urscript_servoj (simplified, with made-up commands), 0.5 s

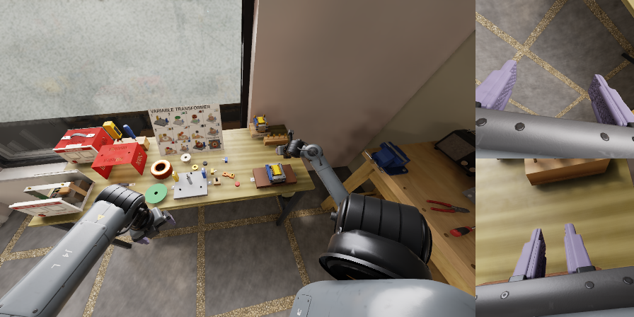R joints -23 27 51 98 -41 -52 -119, 312 -721 958, 41 -49 -77, -77 -64 0, 27. L joints 97 -5 -119 67 -65 18 -35, 533 -39 1030, 1 -1 -100, -33 -94 1, 94. Torso joints 544. Base. Head -58 52. Camera 200 -64 1671, 33 -52 -79, -85 -53 0
right: servoj([-0.4064, 0.4691, 0.8816, 1.7123, -0.7151, -0.9029, -2.0830])
right: rq_move(181)
left: servoj([1.7015, -0.0941, -2.0709, 1.1633, -1.1290, 0.3144, -0.6081])
left: rq_move(0)
set_torso([0.544])
set_base([0.000, 0.000, 0.0000])
set_head([-1.0138, 0.9068])

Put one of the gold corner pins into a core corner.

right: servoj([-0.2066, 0.6774, 0.6907, 1.3870, -0.5103, -0.7935, -2.1851])
left: servoj([1.7017, -0.0933, -2.0709, 1.1643, -1.1294, 0.3149, -0.6083])
set_base([0.000, 0.000, 0.0004])
